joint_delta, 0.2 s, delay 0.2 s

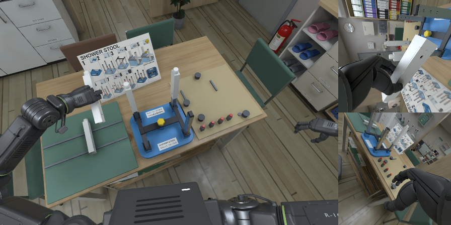R joints 15 126 -53 83 -7 65 83, 314 -586 1042, 0 -1 -100, 74 67 -1, 52, tips 12 7 104, 20 72 106, 5 72 105, -9 34 56, -18 32 50. L joints 73 73 -53 120 86 -51 -46, 528 236 1121, 72 8 -69, -18 98 -8, 22, tips 13 -21 104, 20 -56 105, 5 -56 105, -9 -35 47, -18 -35 43. Torso joints 699. Base. Camera 131 -10 1683, 46 -6 -88, -10 -99 2

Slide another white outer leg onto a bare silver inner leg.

R500500500500500500500499t500500500i500500500m500499500l501500500 L542435540554398543523485t501481494i498511497m500510496r500500500l500500500 B500500500
